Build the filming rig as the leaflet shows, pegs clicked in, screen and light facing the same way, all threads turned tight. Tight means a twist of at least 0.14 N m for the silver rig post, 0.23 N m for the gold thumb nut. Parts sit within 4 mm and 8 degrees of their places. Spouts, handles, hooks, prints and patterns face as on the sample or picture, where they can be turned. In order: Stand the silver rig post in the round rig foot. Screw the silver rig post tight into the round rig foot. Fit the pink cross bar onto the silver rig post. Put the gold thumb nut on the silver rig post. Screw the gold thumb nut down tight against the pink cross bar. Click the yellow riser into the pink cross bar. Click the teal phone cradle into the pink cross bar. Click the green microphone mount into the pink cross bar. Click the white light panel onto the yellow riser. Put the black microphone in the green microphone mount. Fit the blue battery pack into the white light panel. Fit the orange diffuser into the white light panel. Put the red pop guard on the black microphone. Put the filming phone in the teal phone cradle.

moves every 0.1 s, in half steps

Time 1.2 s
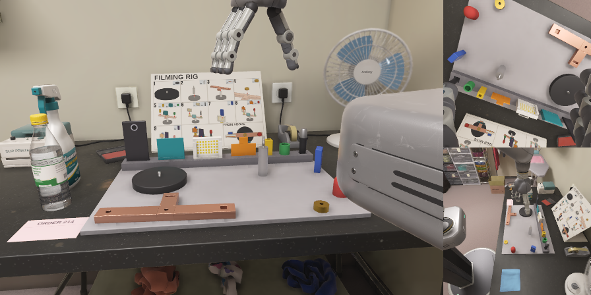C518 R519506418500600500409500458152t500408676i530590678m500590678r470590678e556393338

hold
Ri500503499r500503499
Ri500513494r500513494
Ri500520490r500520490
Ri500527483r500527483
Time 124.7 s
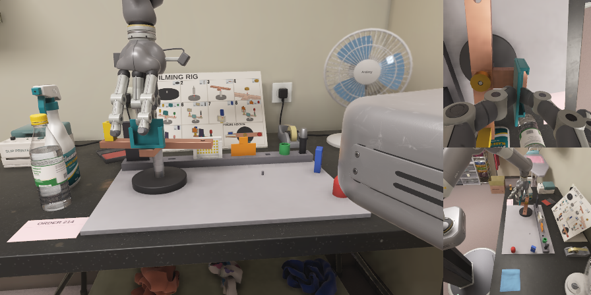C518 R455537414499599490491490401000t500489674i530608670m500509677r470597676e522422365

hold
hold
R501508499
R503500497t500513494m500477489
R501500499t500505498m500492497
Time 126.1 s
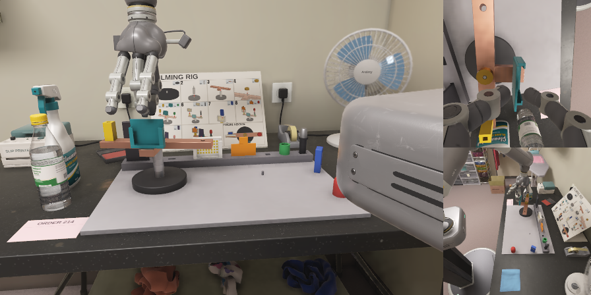C518 R457528414499599490491490401016t500479675i530617664m500519678r470614666e526417362

R569494540500504500500t500487500m500512500r500508493e530484503
R581520545500506500500
R585532546501508499500i500502498r500502498
R587534548501508499500
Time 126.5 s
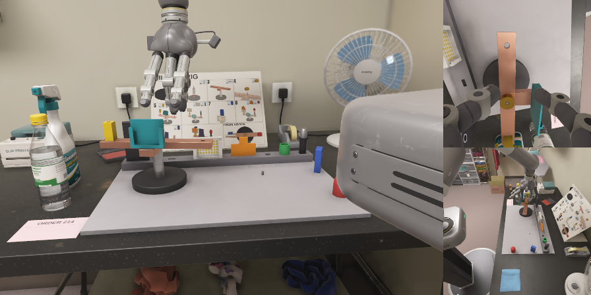C518 R475529425499600491487491401044t500465676i530623659m500532678r470624658e533415365

R587532548503508500500i500503497
R585534546503508500500r500501500
R585532546503508500500
R584532548503508500500
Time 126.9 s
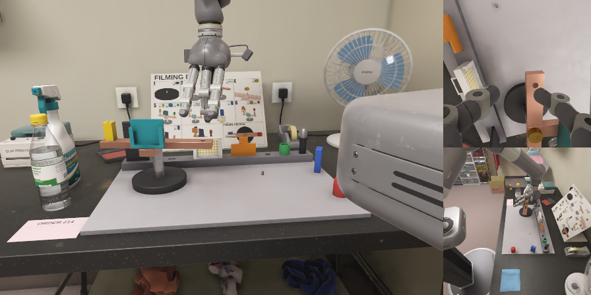C518 R494537435498600492481492402045t500465676i530622659m500533678r470625656e540416370

R584532548501508499500
R585532546501510499500e522514523
R587534548503510500500
R585532546504508498500
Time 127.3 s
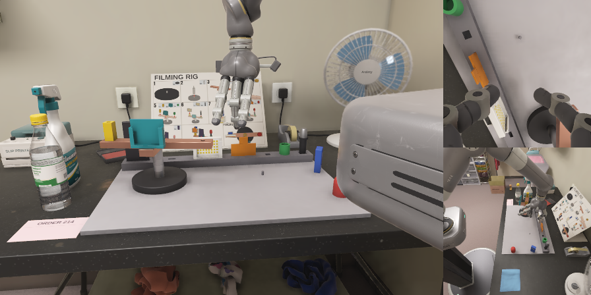C518 R512544446498600493474493404045t500465676i530622659m500533678r470625657e546419376

R585532549504508498500
R584532548503508500500
R584532548503508500500
R584532545503508500500e545528534
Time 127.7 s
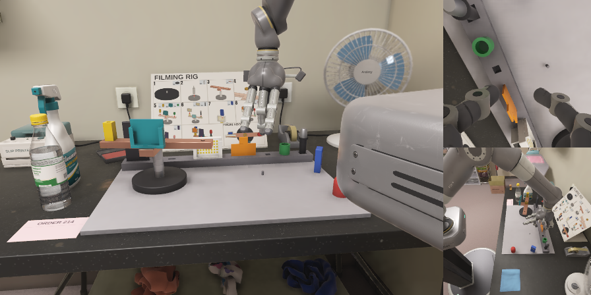C518 R531551457498600495468495405045t500465676i530622659m500533678r470625657e553425383

R574532541e545530531
R564530534501502499500e543530527
R542528523501502499500e538526521
R522524512e522518515
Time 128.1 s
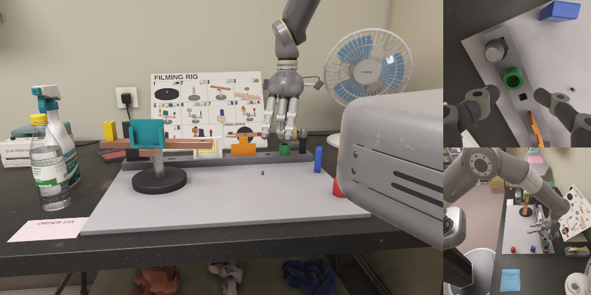C518 R544558465499600496466496406045t500465676i530622659m500533678r470625657e563431389

R507514504
hold
hold
hold
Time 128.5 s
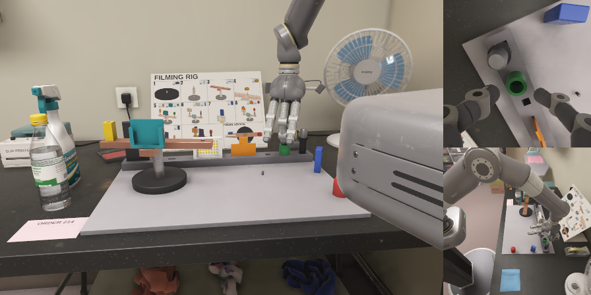C518 R545560465499600496466496406045t500465676i530622659m500533678r470625657e564432390

R500510500t500503500i500502498m500498500
R500520500m500494499r500499501
R500526500t500502500m500498500r500500499
R500526500t500504499i500502498m500493498r500499501
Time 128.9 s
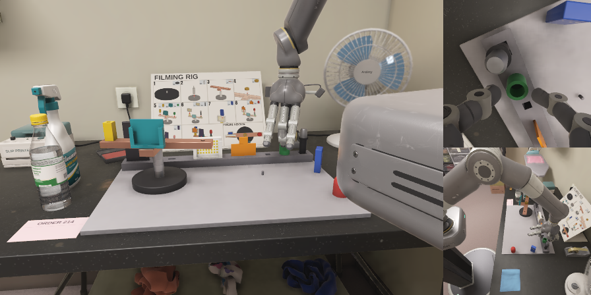C518 R545564465499600496466496406039t500467676i530621660m500529678r470624657e564434391

R500524500t500501500i500505496m500501500r500501499
R500518500t500503500i500504497m500497500r500502498
R500510500t500504500m500498501r500502498
R500506500m500497501
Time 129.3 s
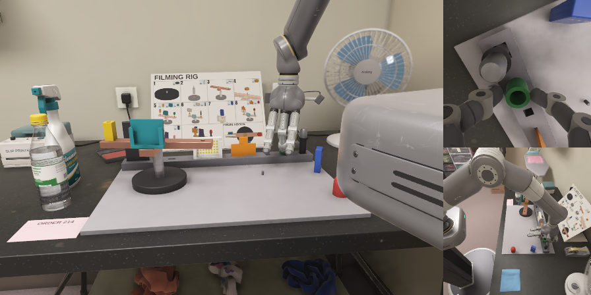C518 R545568465499600496466496406033t500470675i530624657m500527678r470622659e564437393

Rt500504500m500496500
Rt500504500m500495500
Rt500500501m500501500
Rt500503499i500500499m500493498r500502498
R501498499t500508497i500496503m500485495r500498502
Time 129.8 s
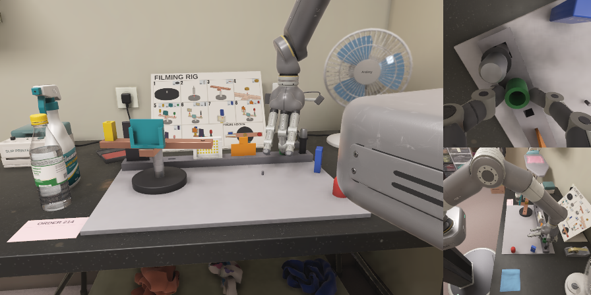C518 R545568465499600496466496406030t500472676i530623658m500525678r470622659e564437393

R501488499t500513495i500493506m500479492r500494505
R497474497t500512496i500493505m500481493r500492506
R483462489t500513496i500494504m500480493r500492506
R464456477500498500500i500495503r500494504
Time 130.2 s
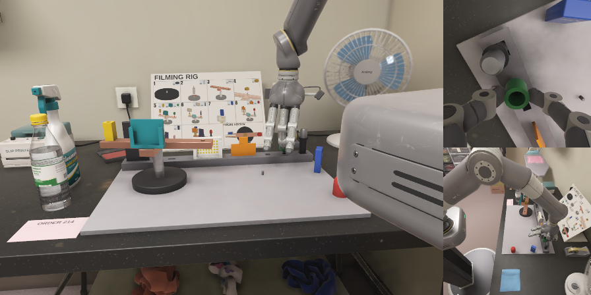C518 R545564465499600497466496406026t500474675i530613667m500523677r470613667e563433391

R441456461500492500500i500492505
R422458449500490500500i500492505
R416458444499488499500i500492505r500503498
R416458444499488499500
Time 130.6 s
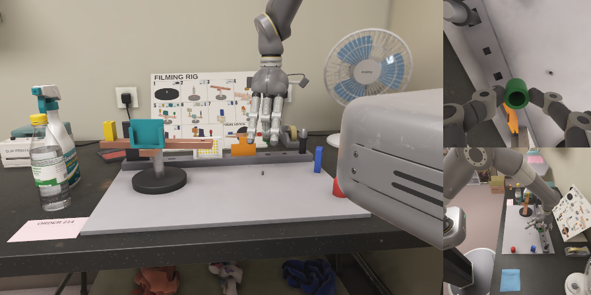C518 R529553454499600497472497404026t500474675i530603673m500523678r470604673e557424383

R417458445500488500500
R414458445499488501500
R414458445497488500500
R417458445499488499500
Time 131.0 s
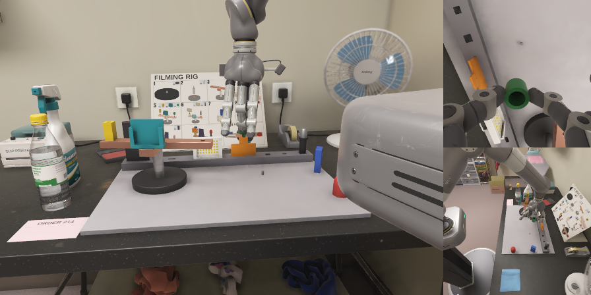C518 R510544441499600497481496402026t500474675i530601674m500523678r470605672e551417375

R416458444500486500500e465476462
R416462444499488501500
R422476446497492500500
R432494456500494500500
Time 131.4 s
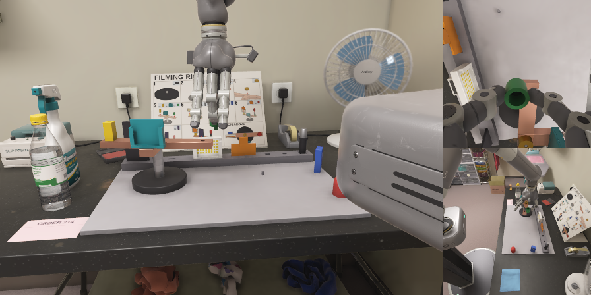C518 R492537429500600496490496401026t500474675i530601674m500523678r470606672e544412367

R455512472500496500500
R480522487
R494518497
hold
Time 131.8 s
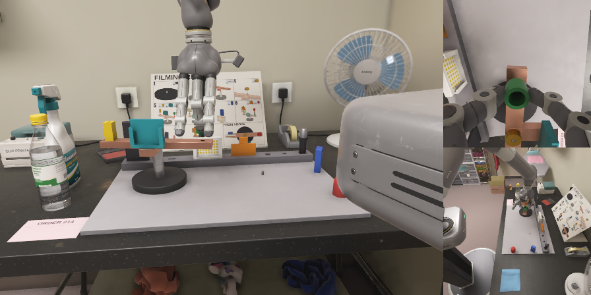C518 R486540425500600496491496400026t500474675i530601674m500523678r470606672e540414367

hold
hold
hold
R501504499
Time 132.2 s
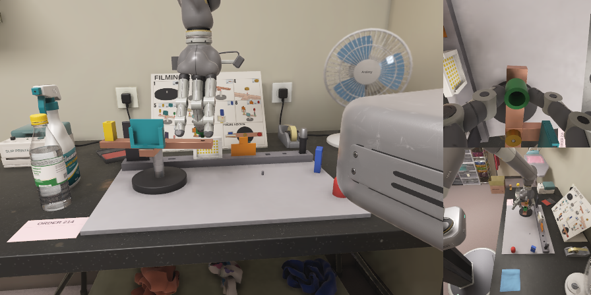C518 R486540425500600496491496400026t500474675i530601674m500523678r470606672e540414368

R501508499
R501508499
R500504500
R500504500
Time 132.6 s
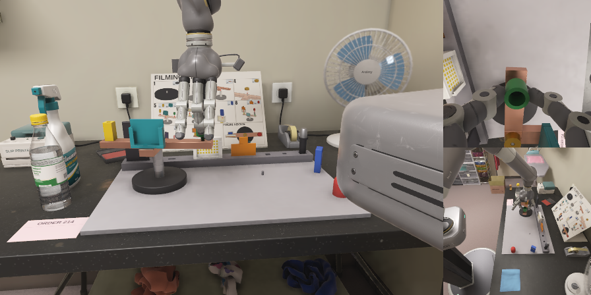C518 R486541425500600496491496400026t500474675i530601674m500523678r470606672e540414368

R500508500
R500508500
R500508500
R500506500
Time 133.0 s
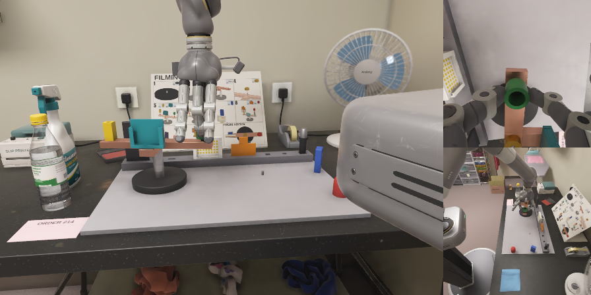C518 R486543425500600496491496400026t500474675i530601674m500523678r470606672e540415369

R500506500
hold
hold
hold
R501504499t500520493i500500499m500470487
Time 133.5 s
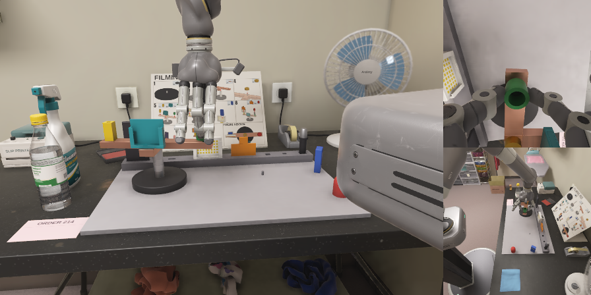C518 R486544425500600496491496400025t500474675i530601674m500523678r470606672e539415369

R500508500t500527488m500460479
R500510500t500528488i500498500m500459479
R499510501i500495502
R499512501m500458479
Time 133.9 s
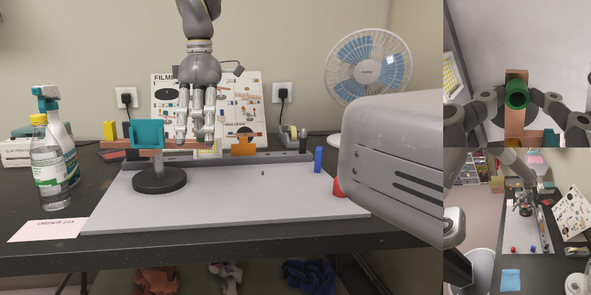C518 R486545425500600496491496400024t500475674i530597675m500523677r470606672e539416369

R499514501r500502498
R497518500
R497520500
hold
hold
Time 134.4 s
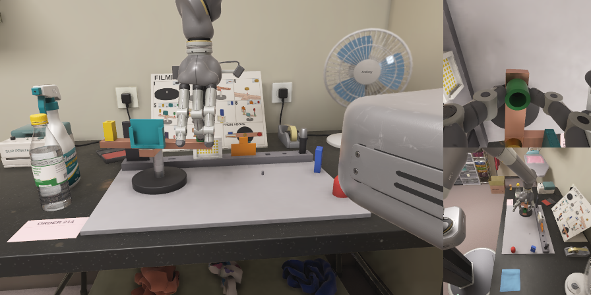C518 R486545425500600496491496400024t500476674i530596676m500523677r470602674e539416370

R497520500
hold
R497522500
R497524500
hold
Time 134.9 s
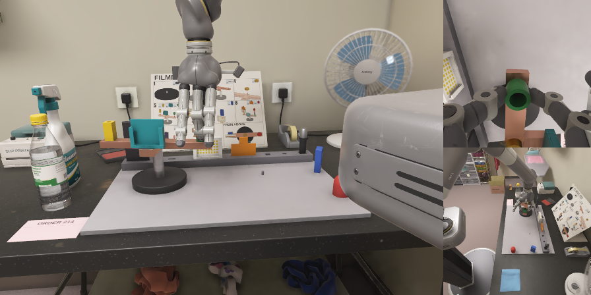C518 R486545425500600496491496400024t500476674i530596676m500523677r470602674e539417370

hold
hold
R497526500
hold
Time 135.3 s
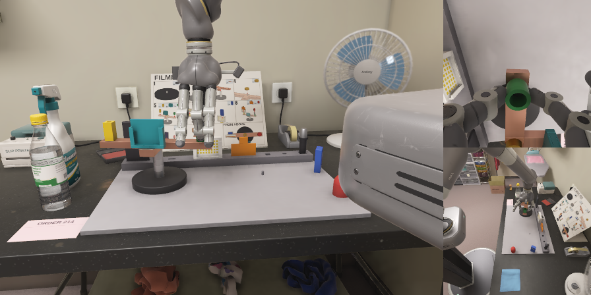C518 R486545425499600497491497400024t500476674i530596676m500523677r470602674e539417370

R496528499
hold
hold
hold
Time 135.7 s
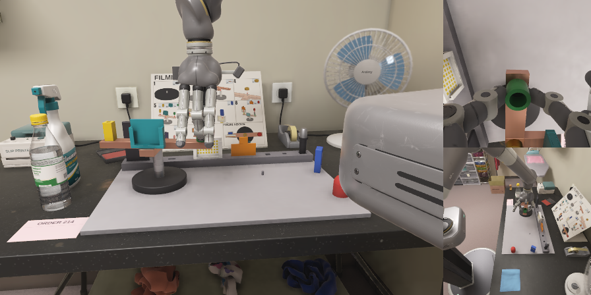C518 R486546425500600497491496400024t500476674i530596676m500523677r470602674e539417370

R500512497
R501500496t500519493m500467486r500505497
R503498497t500507498m500488497r500502499
R501498499t500500499m500501500r500501500
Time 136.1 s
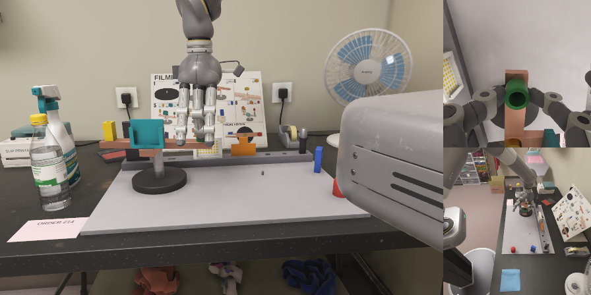C518 R486545425500600496491496400025t500474675i530596676m500523677r470603673e539416369

R501498499t500499499m500502500
R501496499t500499499m500503500r500499500
R501490499t500498500m500504500r500498501
R500480500t500495500i500514493m500506500r500511493
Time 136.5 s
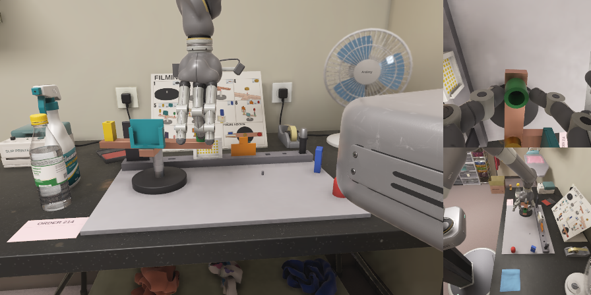C518 R486543425500600496491496400033t500471675i530596675m500527678r470602674e540415369

R500462500t500493501i500520488r500516490
R500448503500504500500t500501501i500526482m500496500r500521484
R499444513500522500500t500502501i500518487m500496500
R501452523499544499500m500496501
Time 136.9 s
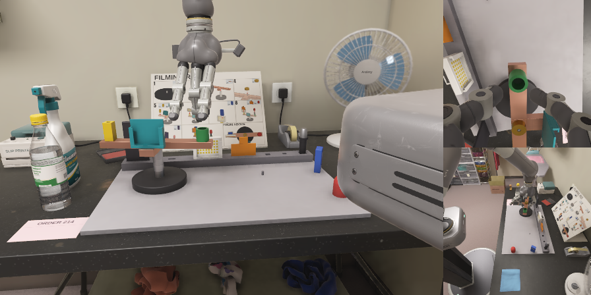C518 R486534426499600496484496401034t500469675i530622659m500527678r470620661e542412366

R501470531499560499500t500504500m500498500
R503486532500570500500t500506498i500499501m500490497r500501499
R501498531499574501500t500502500i500499500m500499500r500502498
R500504533500574500500t500505499i500499501m500491498r500501499e477512504
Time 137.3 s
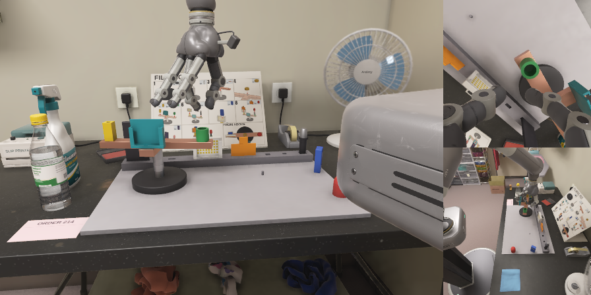C518 R486529434497600496432495427025t500473675i530623659m500522677r470622660e539413366

R501510534500574500500t500512497i500496503m500482494r500498502e475512504
R501512531500574500500t500500501i500504496m500504501r500504496
R503512530500572500500i500503497r500504496
R501512531501572501500t500494502
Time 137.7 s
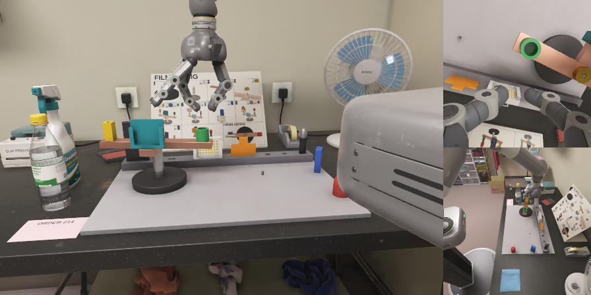C518 R486532441496600498403495475023t500476675i530624657m500522677r470621660e534416367

R501512531501574501500r500505496
R501512531500574500500
R503514530500574500500r500503497
R503514530500574500500
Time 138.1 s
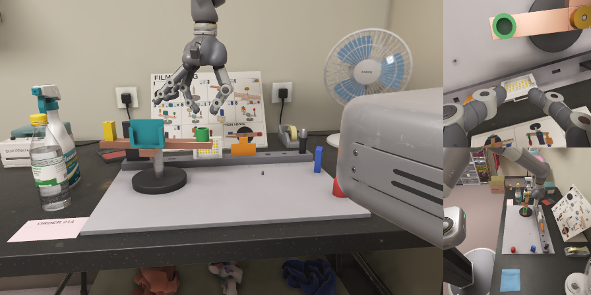C518 R486534447495600501403495525027t500474676i530624657m500524678r470625657e529420368

R501516528500574500500
R501516528503574500500
R500520527503574500500
R501520525501572501500
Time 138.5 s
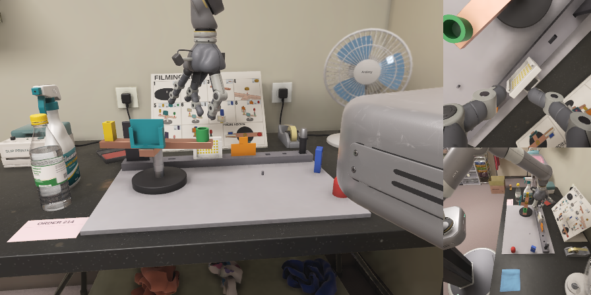C518 R487538453497600504432495573027t500474676i530624657m500525678r470625657e523425369

R501524523500572500500e466532501
R501526523500572500500
R498538523500564500500
R502546521501550499500
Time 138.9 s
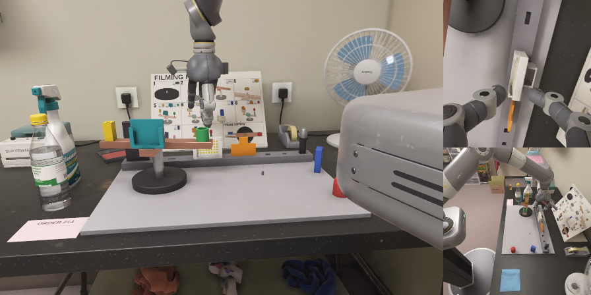C518 R487546459499600504484496599027t500474676i530624657m500525678r470625657e517433371

R503546514503528500500
R499534504
R500518500
hold
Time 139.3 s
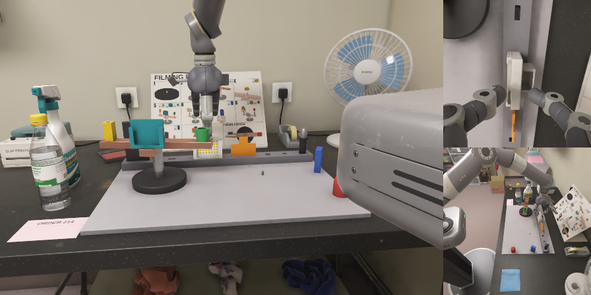C518 R487552460500600506492494599027t500474676i530624657m500525678r470625657e514438373

hold
hold
R500508500
R500518500t500504499i500499501m500493498r500498502
R500526500t500502500i500501500m500498500r500500501
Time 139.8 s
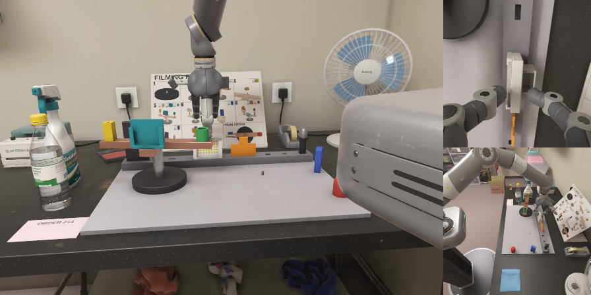C518 R487555460500600506491494599023t500475675i530624657m500522677r470624657e514439373

R499526499t500506498i500498502m500491497r500498502
R499522499t500499501i500500499m500501501r500500499
R500518500t500504499i500498502m500494498r500499501
R501512501t500509497i500497502m500488496r500497502
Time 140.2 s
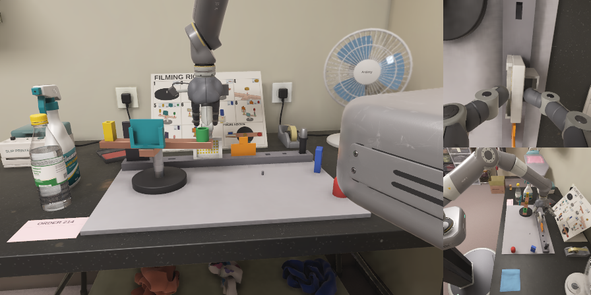C518 R486559460500600506491494599018t500477675i530621660m500519677r470621660e514442374

R501506501t500515494i500495504m500478491r500495504
Rt500514495i500492506m500481492r500492506
Rt500514495i500492506m500481492r500492506
Ri500492506r500492506
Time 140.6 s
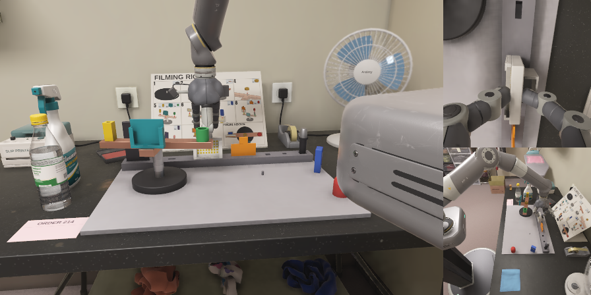C518 R487560460500600506491494599009t500481674i530613667m500514675r470613667e514442375

Ri500492505r500492505
R500498500i500493505r500492505
R500488500
R497474497i500496502r500494503
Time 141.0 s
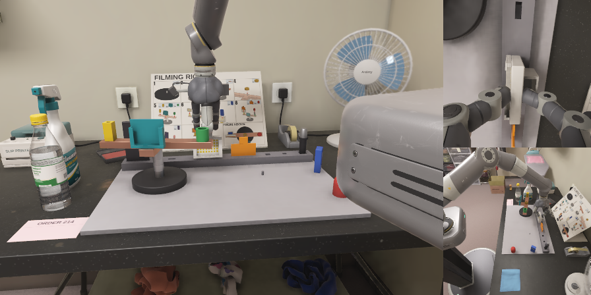C518 R486558460500600506491494599009t500481674i530605672m500514675r470604672e514442374

R484458491i500502499
R464450483500502500500i500502498m500480491r500496502
R441444472500504500500i500499500r500496502
R425442463499506499500
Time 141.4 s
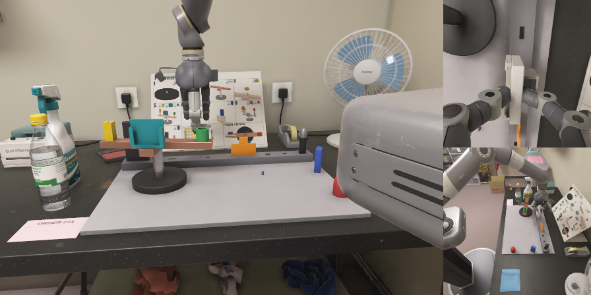C518 R477547455499600506493494600009t500481674i530604672m500514675r470599675e512437369

R418440459499508499500i500495502r500497501
R416442458500508500500i500495503r500497501
R416444458500508500500i500495503
R418442459500508500500
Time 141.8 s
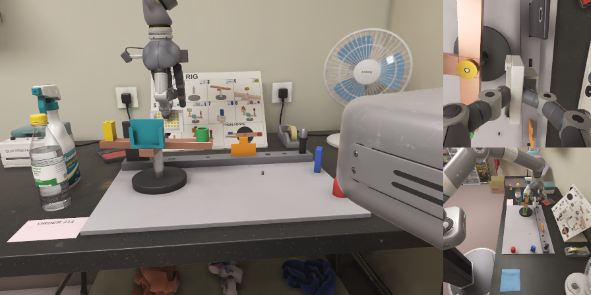C518 R461536447500600506499494600009t500481674i530599675m500514675r470595676e506435361

R418442459500506500500
R418442459500506500500e472512474
R418442459500508500500e470520480
R418448459499508499500
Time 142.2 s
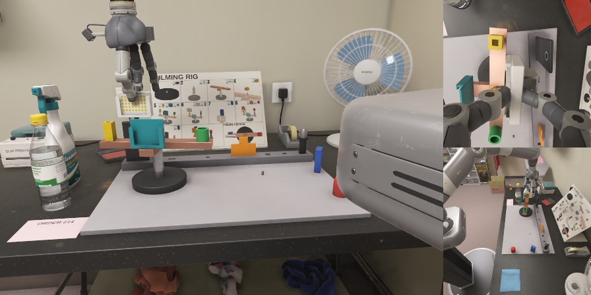C518 R443523438500600506505494600009t500481674i530597676m500514675r470595676e500437355

R421460462
R428476466499504501500
R452502478
R480520489
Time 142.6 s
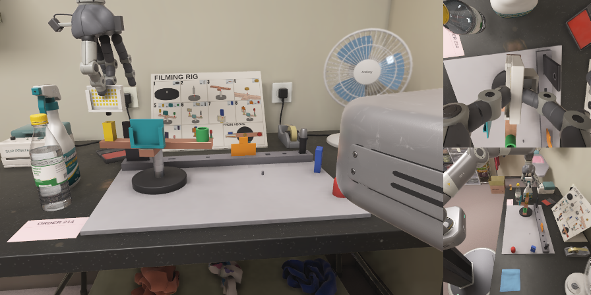C518 R427518430501600506508494599009t500481674i530597676m500514675r470595676e496444355

R496518499
hold
hold
hold
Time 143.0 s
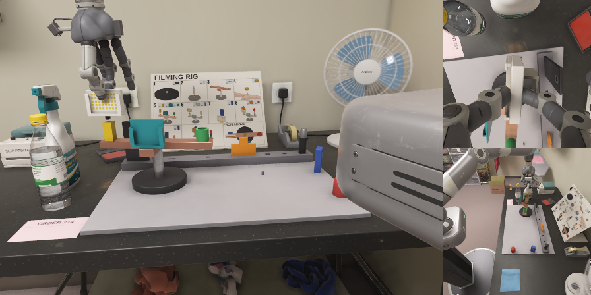C518 R427520430501600505508495600009t500481674i530597676m500514675r470595676e495445355

hold
R500500500
R500504500
R500506500
R500504500
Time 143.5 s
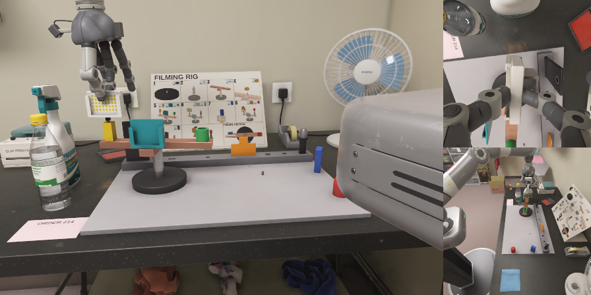C518 R427521430501600505508495600009t500481674i530597676m500514675r470595676e495445355

R500504500
R501506501
R501508501
R500508500
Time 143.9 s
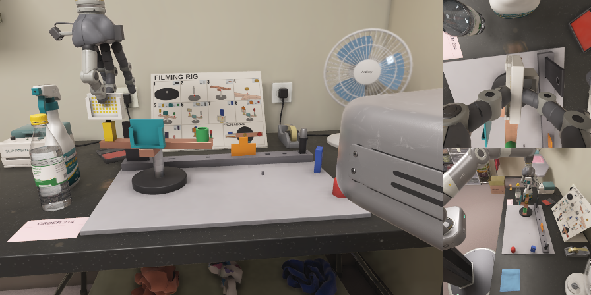C518 R427522430500600505508495600009t500481674i530597676m500514675r470595676e495446355

R500506500
R500506500
hold
R501502499
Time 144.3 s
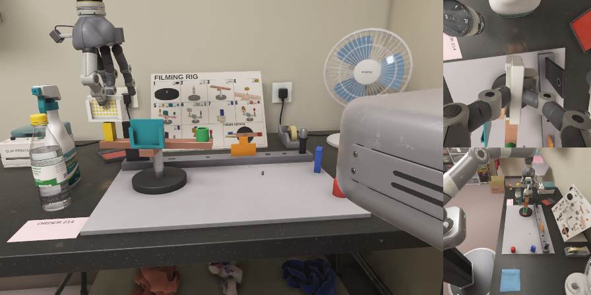C518 R427524430500600505508495600009t500481674i530597676m500514675r470595676e495446355

hold
hold
hold
R501502501t500520491i500501499m500470484r500501500
R501506501t500523489m500465480r500500499
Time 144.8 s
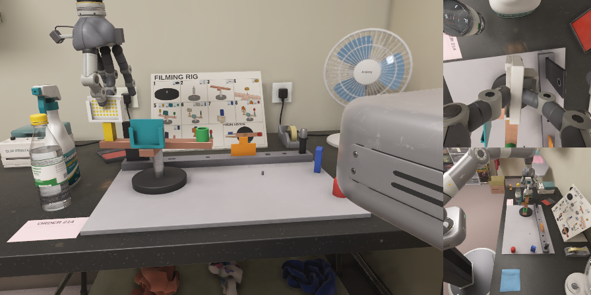C518 R427524430500600505508495600008t500482674i530597676m500513675r470596676e495446355

R501510499t500524489i500500499m500464480r500499500
R501510499i500498500
R503512500t500524489i500497501
R503516500
